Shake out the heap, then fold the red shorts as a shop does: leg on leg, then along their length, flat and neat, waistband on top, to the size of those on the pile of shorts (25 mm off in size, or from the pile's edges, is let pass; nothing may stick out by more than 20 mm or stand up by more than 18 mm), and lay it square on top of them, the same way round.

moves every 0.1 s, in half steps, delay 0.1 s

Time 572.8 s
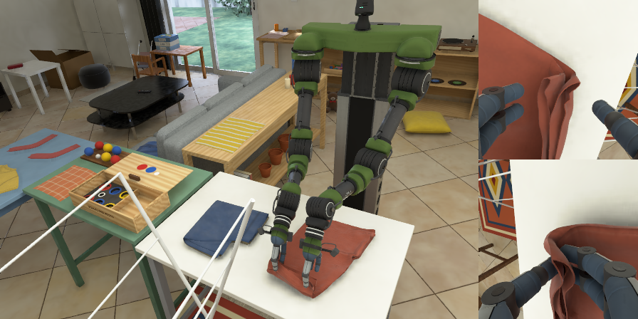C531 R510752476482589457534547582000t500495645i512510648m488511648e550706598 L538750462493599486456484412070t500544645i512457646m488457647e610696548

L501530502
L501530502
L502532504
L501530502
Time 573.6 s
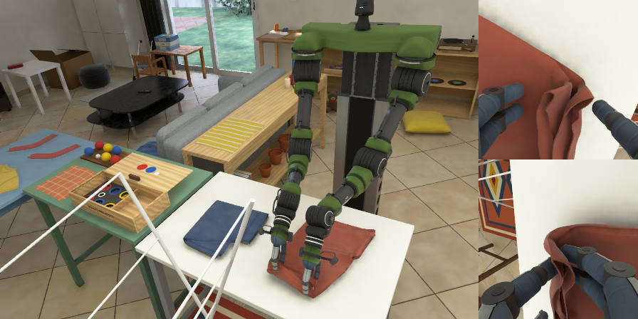C531 R510752476482589457534547582000t500495645i512510648m488511648e550706598 L538759462493599486456484412070t500544645i512457646m488457647e610695547

hold
hold
hold
hold
hold
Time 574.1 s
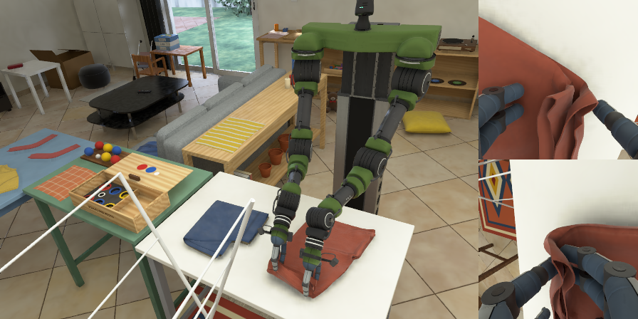C531 R510752476482589457534547582000t500495645i512510648m488511648e550706598 L538760462493599486456484412070t500544645i512457646m488457647e610695548

hold
L502496504
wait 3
Lt500498500i500502500m500502500
Lt500492500i500506500m500506500
L501498502t500497500i500502500m500502500
Lt500490499i500508500m500508500
Lt500499500i500501500m500501500
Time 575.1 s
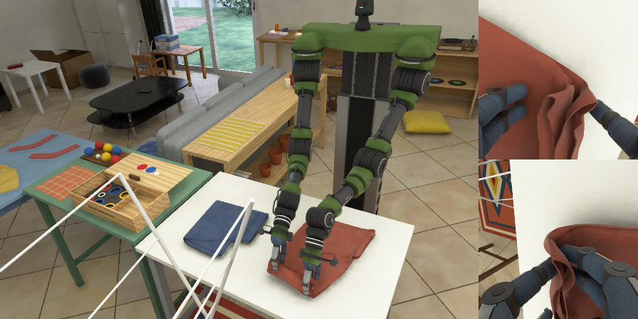C531 R510752476482589457534547582000t500495645i512510648m488511648e550706598 L538760462493599486456484412062t500539645i512461646m488460647e610695548

Lt500493499i500505499m500505499
Lt500499500i500503500m500503500
L501496502t500496500i500503500m500503500
Lt500498501i500502501m500502501
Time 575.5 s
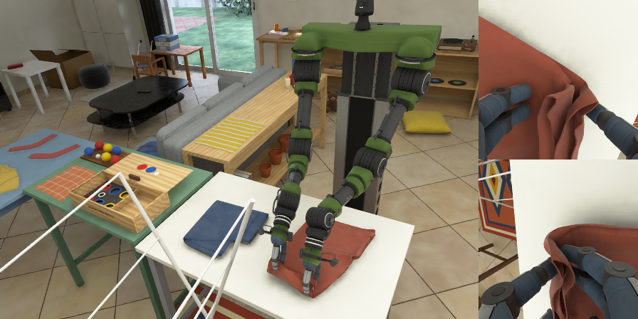C531 R510752476482589457534547582000t500495645i512510648m488511648e550706598 L538760462493599486456484412051t500534645i512466646m488465646e610695548

L500498500t500497500i500502500m500502500
Lt500491498i500507499m500508499
Lt500498500i500502500m500502500
Lt500502500
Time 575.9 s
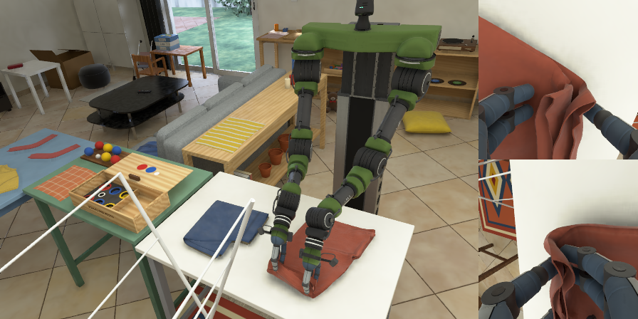C531 R510752476482589457534547582000t500495645i512510648m488511648e550706598 L538760461493599486456484412044t500530645i512469646m488468646e609695547

Lt500505501
L501496502t500498500i500501500m500502500
Lt500491499i500506499m500506499
Lt500498500i500502500m500502500
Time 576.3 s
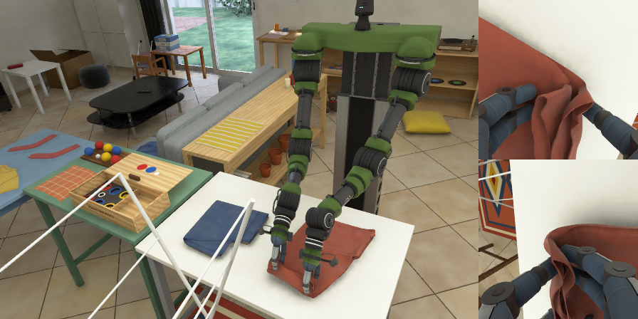C531 R510752476482589457534547582000t500495645i512510648m488511648e550706598 L538760461493599486456484412042t500529645i512470646m488470647e609695547

Lt500493499i500507499m500507499
Lt500501500i500500501m500500501
Lt500494499i500504499m500505499
L500498500t500499501i500502500m500502500
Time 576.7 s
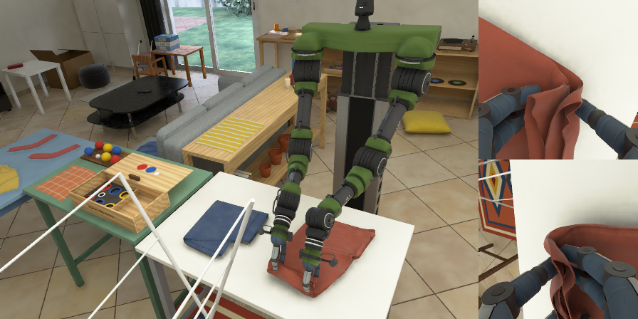C531 R510752476482589457534547582000t500495645i512510648m488511648e550706598 L538760461493599486456484412033t500524644i512474646m488474646e609694547

Lt500498500i500503500m500503500
Lt500492498i500508499m500507499
Lt500485495i500513497m500513497
Lt500486495
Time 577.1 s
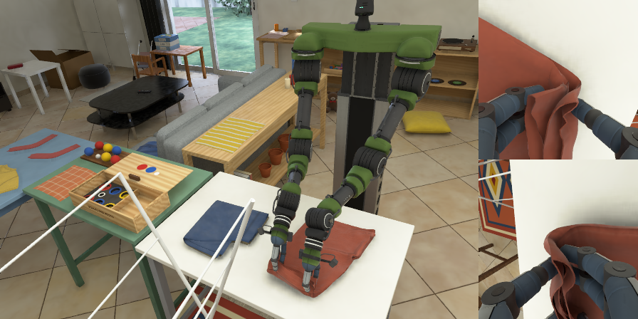C531 R510752476482589457534547582000t500495645i512510648m488511648e550706598 L538760461493599486456484412016t500515643i512482645m488482645e609694547

Lt500489496i500510497m500510497
Lt500496499i500505499m500505499
L503496501t500495499i500506499m500506499
Lt500494499m500506499
Lt500493498i500506498m500507498
Lt500492497i500507498m500507498
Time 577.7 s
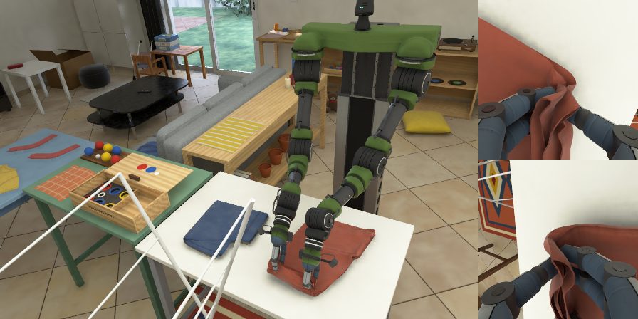C531 R510752476482589457534547582000t500495645i512510648m488511648e550706598 L538760461493599486456484412001t500508642i512490644m488490645e609694547

L502498504t500492497m500508498
Lm500508497
Lt500491497i500508498
Li500508497m500508497
Lt500490496m500509497
Li500509497
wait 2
R503486507 L502486504496500502500t500489495i500509496m500510496
R506474513 L503474507491500504500
R508462518498502501500 L505462511486500507500
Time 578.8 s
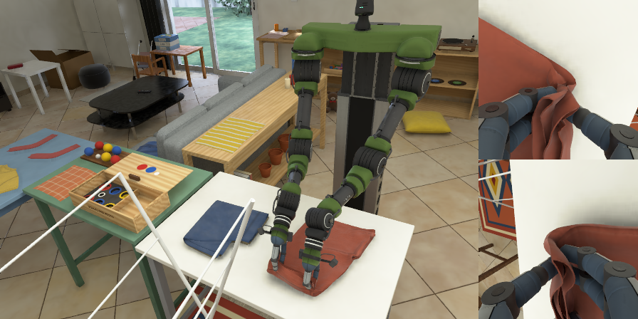C531 R511751476482589457534546582000t500495645i512510648m488511648e550706599 L538759461492599485456483412001t500508642i512490645m488490645e610695548

R512454521 L509454514482500508500
R514450525500504500500 L510448517478500510500
R515446526500504500500 L511444519476500509500
R516446530500504500500 L513442523475500512500
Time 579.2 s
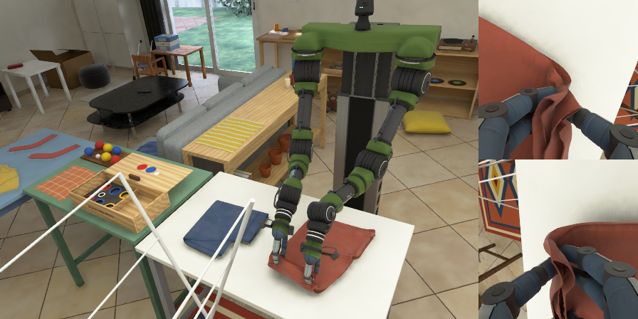C531 R512744479481588457535547581000t500495645i512510648m488511648e552709602 L539752462488596476457473414001t500508643i512490645m488490645e614704554

R517444532500504500500 L515440526475500512500
R518444534498504501500 L516438530475500512500
R521444536496504502500 L517436532473500513500
R522444538493504503500 L519436535473498513500
